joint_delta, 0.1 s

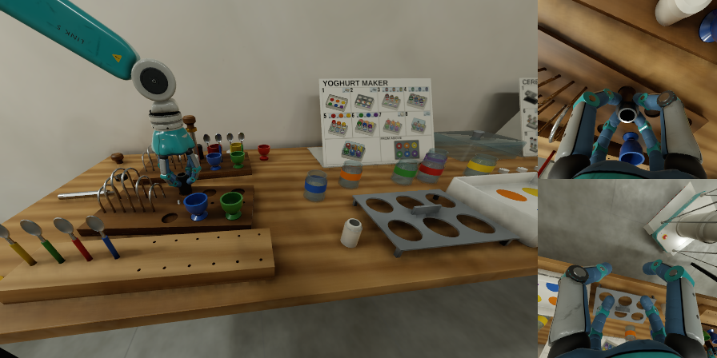R joints 99 79 -100 122 99 -69 -32, 389 -299 191, 1 1 -100, -2 100 1, 59, tips 0 -36 123, 36 0 123, 0 36 123, -36 0 123. L joints 86 74 -113 103 -86 52 53, 430 386 58, 0 1 -100, 98 18 0, 24, tips 0 19 121, 19 0 121, 0 -18 120, -18 0 121. Torso joints 447. Base. Head 24 30. Camera 159 37 285, 79 35 -50, 41 -91 0

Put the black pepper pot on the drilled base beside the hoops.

R500500500500500500500501t500500500i500500500m500500500r500500500 L496498499498497496501485t500490495i484500492m500515492r516500492 E500500
